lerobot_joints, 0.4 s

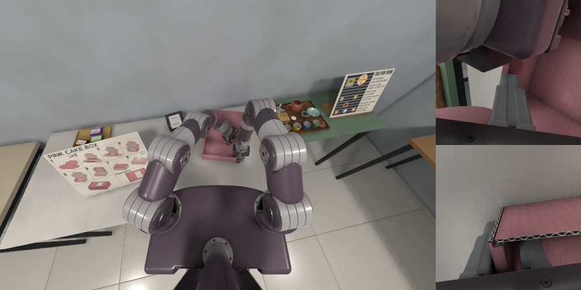R joints -10 53 33 86 -15 11 30, 402 -141 18, -4 -6 -100, 10 99 -6, 27. L joints -23 64 33 48 63 43 -34, 489 -137 79, -7 -63 -77, 7 77 -64, 0. Torso joints 789. Base. Head 0 60. Camera 6 1 868, 50 0 -86, 0 -100 0
{"right_j1.pos": -9.7, "right_j2.pos": 52.8, "right_j3.pos": 33.5, "right_j4.pos": 86.2, "right_j5.pos": -15.1, "right_j6.pos": 10.8, "right_j7.pos": 30.3, "right_grip.pos": 28, "left_j1.pos": -22.6, "left_j2.pos": 63.5, "left_j3.pos": 33.1, "left_j4.pos": 47.5, "left_j5.pos": 63.3, "left_j6.pos": 43.1, "left_j7.pos": -34.1, "left_grip.pos": 0, "t1.pos": 789.0, "forward.pos": 0.0, "left.pos": 0.0, "turn_left.pos": 0.0, "pan.pos": 0.0, "tilt.pos": 59.9}

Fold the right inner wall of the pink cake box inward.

{"right_j1.pos": -9.7, "right_j2.pos": 52.3, "right_j3.pos": 33.3, "right_j4.pos": 86.6, "right_j5.pos": -14.9, "right_j6.pos": 11.1, "right_j7.pos": 30.2, "right_grip.pos": 28, "left_j1.pos": -21.1, "left_j2.pos": 57.4, "left_j3.pos": 36.1, "left_j4.pos": 52.3, "left_j5.pos": 62.2, "left_j6.pos": 42.3, "left_j7.pos": -35.5, "left_grip.pos": 0, "t1.pos": 788.4, "forward.pos": 0.2, "left.pos": 0.0, "turn_left.pos": 0.0, "pan.pos": 0.0, "tilt.pos": 59.9}
